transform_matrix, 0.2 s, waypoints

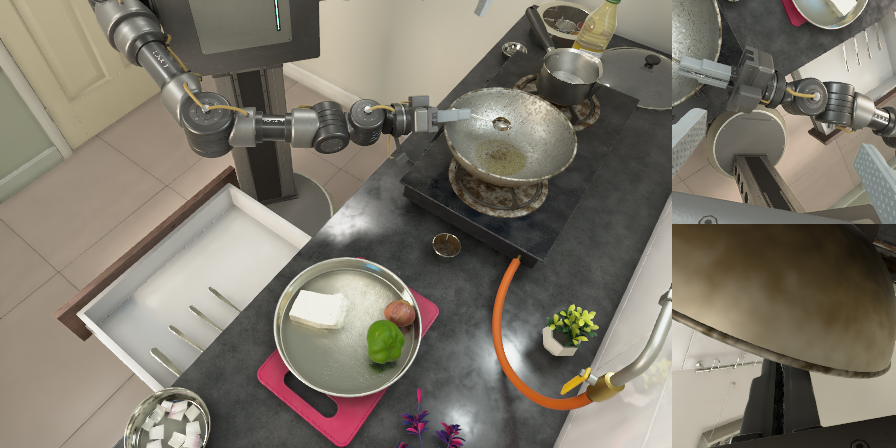R 483 398 369, 11 99 -1, -79 8 -61, 3. L 454 333 611, 18 -36 -92, -5 -93 35, 110. Camera 1138 -60 1053, -55 15 -82, 26 97 1
right matrix: 0.603 -0.789 0.115 0.483 -0.081 0.082 0.993 0.398 -0.794 -0.608 -0.014 0.369; gripper: 0.003
left matrix: 0.982 -0.050 0.184 0.454 0.019 -0.934 -0.356 0.333 0.189 0.353 -0.916 0.611; gripper: 0.110

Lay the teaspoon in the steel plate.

right matrix: 0.462 -0.877 0.132 0.484 -0.045 0.126 0.991 0.399 -0.886 -0.464 0.019 0.367; gripper: 0.000
left matrix: 0.982 -0.050 0.184 0.453 0.019 -0.934 -0.356 0.333 0.189 0.353 -0.916 0.611
